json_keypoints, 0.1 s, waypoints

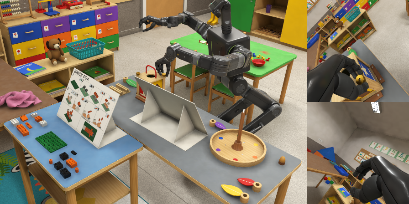R 514 -374 1070, 73 -22 -64, 61 -19 77, 26, tips 15 26 124, 24 67 126, 6 67 126, -10 41 66, -21 40 60. L 496 50 906, 0 0 -100, -36 93 0, 23, tips 25 -28 124, 24 -66 125, 5 -65 124, -10 -41 57, -22 -41 51. Base. Camera 1139 1836 1812, -27 -82 -51, -95 30 2
{"right": {"points": [426.0, -347.7, 1147.6, 499.8, -370.0, 1052.9, 527.9, -378.7, 1087.9], "thumb": [14.8, 26.3, 124.4], "index": [23.5, 67.1, 125.5], "middle": [5.8, 66.8, 125.6], "ring": [-10.0, 40.6, 66.0], "little": [-21.2, 39.5, 59.8]}, "left": {"points": [496.1, 50.5, 1026.1, 488.4, 70.0, 906.1, 503.6, 30.3, 906.1], "thumb": [24.6, -28.3, 124.1], "index": [24.5, -66.5, 125.4], "middle": [4.9, -65.2, 124.2], "ring": [-9.9, -41.4, 56.6], "little": [-22.0, -41.5, 50.9]}, "base": [0.0, 0.0, 0.000]}

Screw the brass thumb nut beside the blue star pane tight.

{"right": {"points": [426.3, -347.6, 1147.4, 499.7, -369.8, 1052.3, 528.3, -378.2, 1087.6], "thumb": [15.0, 26.0, 124.6], "index": [23.5, 67.1, 126.0], "ring": [-10.1, 40.3, 65.0], "little": [-21.8, 39.3, 59.1]}, "left": {"points": [495.5, 49.6, 1031.2, 486.0, 74.4, 911.2, 505.1, 24.4, 911.2], "thumb": [18.0, -21.1, 124.1], "index": [23.5, -71.9, 125.4], "middle": [5.9, -70.0, 124.9], "ring": [-9.9, -39.7, 59.2], "little": [-21.9, -40.7, 54.7]}, "base": [0.1, -0.4, 0.000]}
